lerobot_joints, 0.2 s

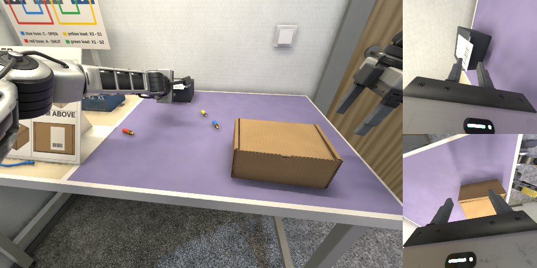R joints 108 24 -101 49 -64 93 -75, 583 -183 138, 0 22 -98, -98 -17 -4, 82. L joints 102 36 -123 60 -139 28 -9, 752 356 86, 89 19 -41, -40 -8 -91, 34. Torso joints 305. Base. Head 18 34. Camera 123 28 347, 78 26 -56, 31 -95 0
{"right_j1.pos": 108.3, "right_j2.pos": 24.5, "right_j3.pos": -100.6, "right_j4.pos": 49.2, "right_j5.pos": -64.2, "right_j6.pos": 93.3, "right_j7.pos": -74.7, "right_grip.pos": 74, "left_j1.pos": 101.7, "left_j2.pos": 36.3, "left_j3.pos": -123.1, "left_j4.pos": 60.2, "left_j5.pos": -138.9, "left_j6.pos": 28.5, "left_j7.pos": -8.7, "left_grip.pos": 31, "t1.pos": 305.4, "forward.pos": 0.0, "left.pos": 0.0, "turn_left.pos": 0.0, "pan.pos": 18.3, "tilt.pos": 34.3}

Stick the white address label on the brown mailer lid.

{"right_j1.pos": 108.3, "right_j2.pos": 24.5, "right_j3.pos": -100.6, "right_j4.pos": 49.3, "right_j5.pos": -64.2, "right_j6.pos": 93.3, "right_j7.pos": -74.6, "right_grip.pos": 74, "left_j1.pos": 99.4, "left_j2.pos": 31.7, "left_j3.pos": -124.0, "left_j4.pos": 50.1, "left_j5.pos": -131.3, "left_j6.pos": 23.9, "left_j7.pos": -14.9, "left_grip.pos": 31, "t1.pos": 305.4, "forward.pos": 0.0, "left.pos": 0.0, "turn_left.pos": 0.0, "pan.pos": 18.2, "tilt.pos": 34.4}
